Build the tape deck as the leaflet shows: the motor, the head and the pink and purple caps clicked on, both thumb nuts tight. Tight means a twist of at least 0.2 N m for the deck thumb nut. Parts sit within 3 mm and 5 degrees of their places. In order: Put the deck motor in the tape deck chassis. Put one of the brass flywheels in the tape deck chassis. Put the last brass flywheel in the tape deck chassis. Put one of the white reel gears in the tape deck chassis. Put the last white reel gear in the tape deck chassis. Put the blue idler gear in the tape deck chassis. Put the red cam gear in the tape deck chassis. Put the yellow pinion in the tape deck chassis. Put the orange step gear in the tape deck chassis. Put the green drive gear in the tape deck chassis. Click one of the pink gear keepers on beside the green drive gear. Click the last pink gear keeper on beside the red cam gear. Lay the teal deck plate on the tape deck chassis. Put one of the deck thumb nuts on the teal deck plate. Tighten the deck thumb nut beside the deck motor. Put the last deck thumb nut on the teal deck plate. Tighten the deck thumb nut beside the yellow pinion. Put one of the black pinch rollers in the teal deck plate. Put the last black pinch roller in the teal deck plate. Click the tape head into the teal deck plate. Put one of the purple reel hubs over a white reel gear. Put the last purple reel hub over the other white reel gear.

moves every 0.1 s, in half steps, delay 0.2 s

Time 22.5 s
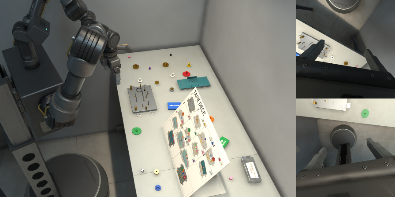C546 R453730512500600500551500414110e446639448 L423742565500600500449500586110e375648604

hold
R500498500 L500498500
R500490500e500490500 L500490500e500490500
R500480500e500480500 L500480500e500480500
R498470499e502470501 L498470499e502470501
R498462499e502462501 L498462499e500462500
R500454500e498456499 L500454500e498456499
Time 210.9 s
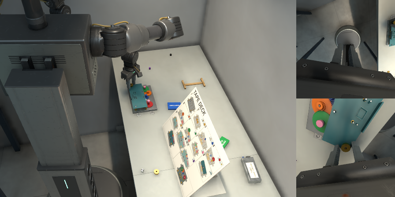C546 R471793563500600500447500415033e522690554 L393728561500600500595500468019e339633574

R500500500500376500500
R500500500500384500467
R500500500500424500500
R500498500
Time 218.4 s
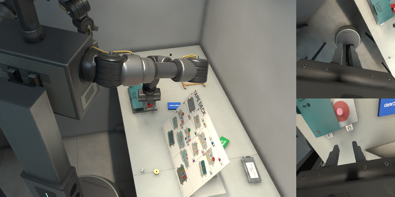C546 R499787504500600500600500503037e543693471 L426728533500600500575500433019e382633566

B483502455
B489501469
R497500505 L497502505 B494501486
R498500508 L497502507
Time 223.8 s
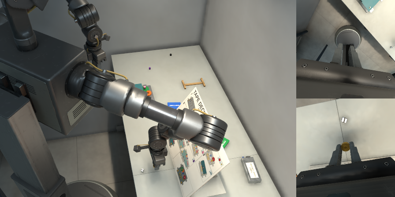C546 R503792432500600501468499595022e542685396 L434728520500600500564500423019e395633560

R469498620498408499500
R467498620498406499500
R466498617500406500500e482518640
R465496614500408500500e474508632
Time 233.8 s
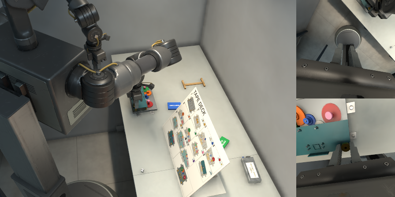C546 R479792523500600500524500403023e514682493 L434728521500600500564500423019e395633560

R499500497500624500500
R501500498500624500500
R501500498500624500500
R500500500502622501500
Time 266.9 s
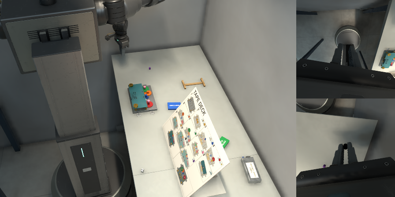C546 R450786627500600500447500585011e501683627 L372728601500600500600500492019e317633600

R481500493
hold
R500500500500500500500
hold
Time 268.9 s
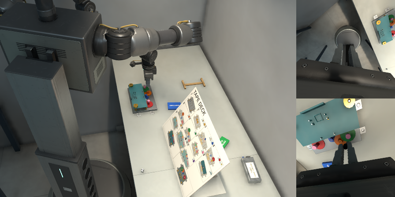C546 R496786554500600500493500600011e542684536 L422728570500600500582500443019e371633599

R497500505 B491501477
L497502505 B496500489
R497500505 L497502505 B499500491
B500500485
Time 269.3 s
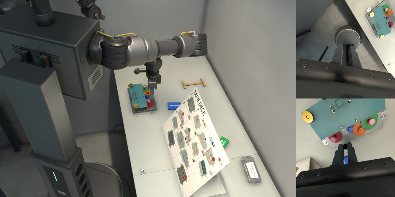C546 R501786540500600500502500600011e545684512 L428728562500600500576500435019e383633595

B500500482
L502498496 B500500489
R502500496
hold
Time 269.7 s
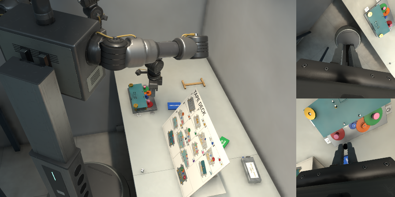C546 R503786537500600500505500600011e546684508 L431728562500600500574500433019e386633595

hold
hold
hold
hold
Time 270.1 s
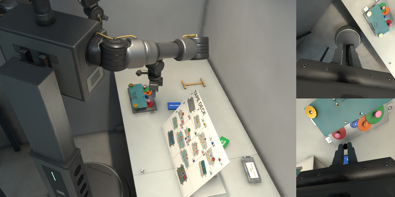C546 R503786537500600500506500600011e546684507 L431728562500600500574500433019e387633595

hold
hold
hold
R495500502
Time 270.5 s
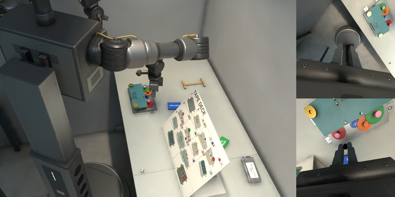C546 R503786536500600500506500600011e546684507 L431728561500600500574500433019e387633595

R478500509500494500500
R453502520500488500500
R423502532500480500500
R406504539500476500500
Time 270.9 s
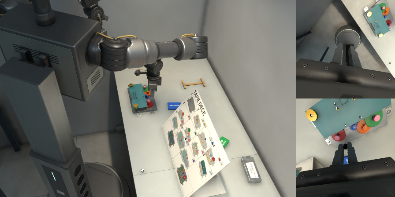C546 R498786538500600500501500600011e544686512 L431728561500600500574500433019e387633595

R403504540500476500500
R416502535500480500500e434510573
R440500524500486500500
R464500514500492500500
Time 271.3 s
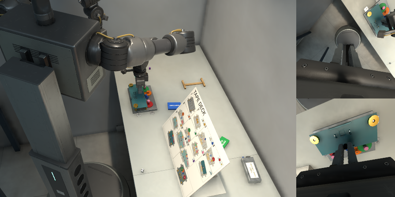C546 R479787546500600500485500599011e531689528 L431728562500600500574500433019e387633595

R485502504500496500500
hold
hold
hold
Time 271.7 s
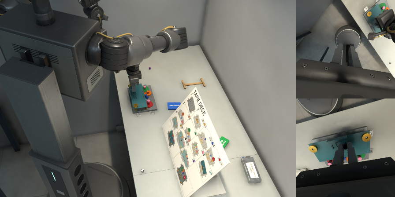C546 R475787548500600500481500598011e526690532 L431728562500600500574500433019e387633595

R500502500
R500506500
R500510500
R500512500
R500510500
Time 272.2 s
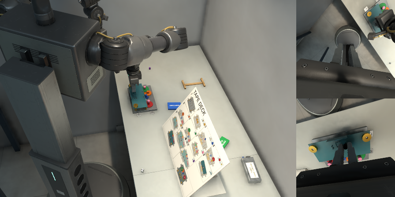C546 R475788548500600500481500598011e526691532 L431728562500600500574500433019e387633595

R500508500
R500508500
R501508498
hold
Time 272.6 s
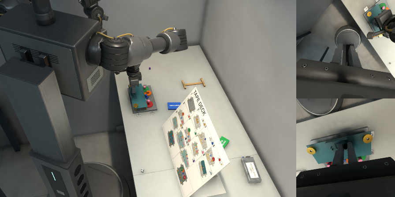C546 R475790548500600500481500598011e526692531 L431728562500600500574500433019e387633595

R500502500
hold
hold
R498504499
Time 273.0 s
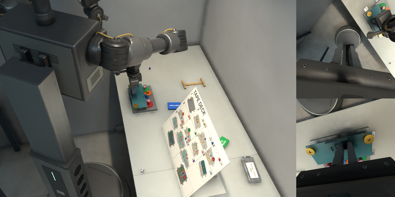C546 R475791548500600500481500598011e526693531 L431728562500600500574500433019e387633595

R498508499
R500510500
R500510500
R500508500
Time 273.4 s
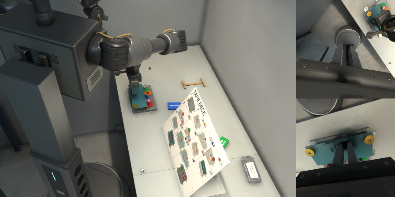C546 R475792548500600500481500598011e526693531 L431728562500600500574500433019e387633595

R500504500500500500510
R500502500500500500508
hold
hold
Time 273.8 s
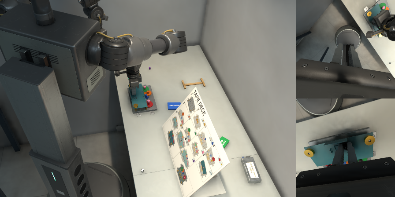C546 R475793548500600500481500598021e526694531 L431728562500600500574500433019e387633595

hold
hold
hold
R503478499
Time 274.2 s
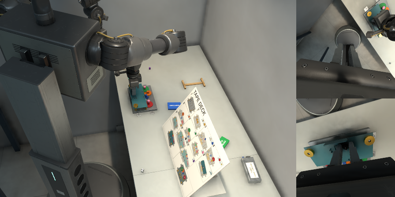C546 R475793548500600500481500598019e525694531 L431728561500600500574500433019e387633595

R510456498500500500505
R542450500
R577464497
R604486497e565466438
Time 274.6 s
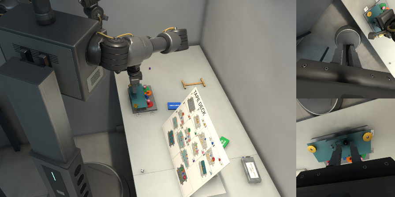C546 R478786548500600500481500598024e529689530 L431728562500600500574500433019e387633595

R617504496e562474430
R621514498e553482430
R619514497e546486431
R616514498e539486437
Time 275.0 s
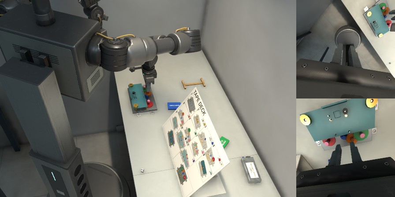C546 R501785547500600500481500598024e542683516 L431728561500600500574500433019e387633595

R619512497e530488446
R618512499e523490456
R616514498e517494464
R619516497e513498468
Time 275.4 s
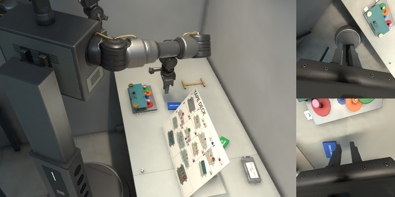C546 R523788547500600500481500598024e547681506 L431728562500600500574500433019e387633595

R615514495e508500479
R604512497e503502495
R585508499
R560504500
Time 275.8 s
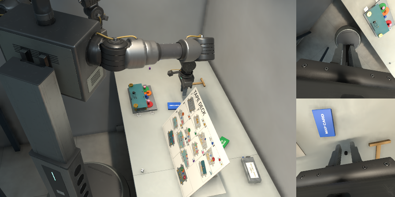C546 R548791546499600500481500598024e550681500 L431728562500600500574500433019e387633595

R533504500
R515502501
R504500500
hold
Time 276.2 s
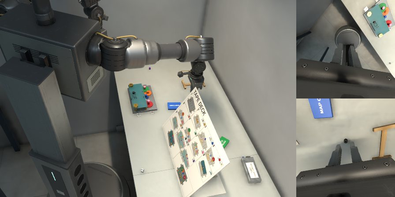C546 R559792546500600500481500598024e550681501 L431728562500600500574500433019e387633595

hold
R499516502
R499534502
R498544499
R500540500
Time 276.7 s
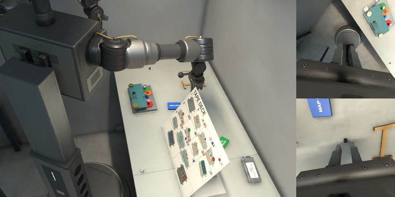C546 R559794546500600500481500598024e550682501 L431728561500600500574500433019e387633595

R498530499
R498518499
hold
hold
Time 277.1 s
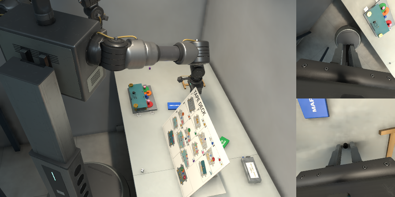C546 R559802546500600500481500598024e547689504 L431728562500600500574500433019e387633595

hold
R500500500500500500476
hold
hold
hold
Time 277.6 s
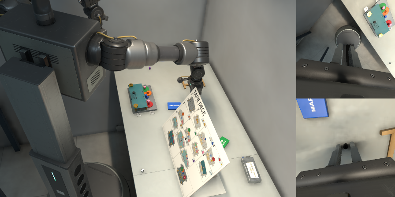C546 R559802546500600500481500598022e546689504 L431728562500600500574500433019e387633595

hold
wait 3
R500476500
R494450499
R470434497
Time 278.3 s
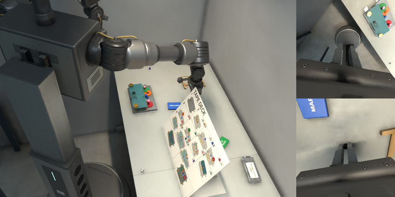C546 R559801546500600500481500598012e547688503 L431728562500600500574500433019e387633595

R439434493
R409456490500498500500e513472482
R390482489500496500500e503490499
R380498487499496502500e495500515
